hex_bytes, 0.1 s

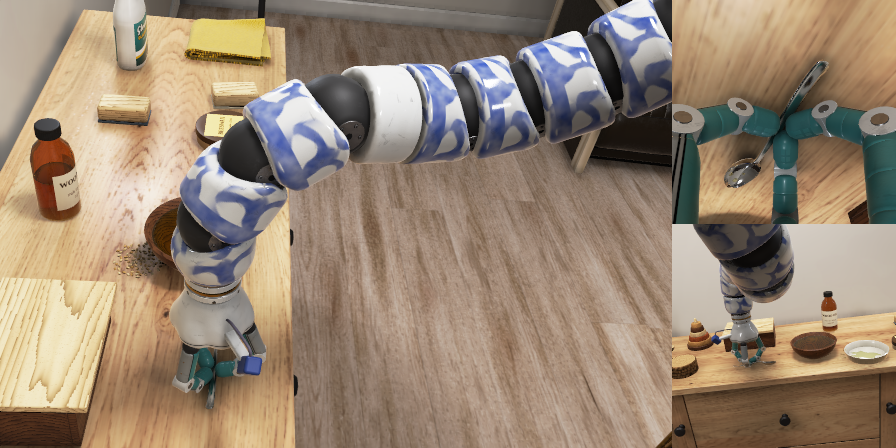R -63 683 524, 0 100 0, -100 0 -5, 5, tips 0 -12 132, 8 6 132, -8 6 131. Camera 688, 8 64 77, 99 -13 0

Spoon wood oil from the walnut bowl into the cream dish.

7FF803805800800800FB0800800800800800800800800800
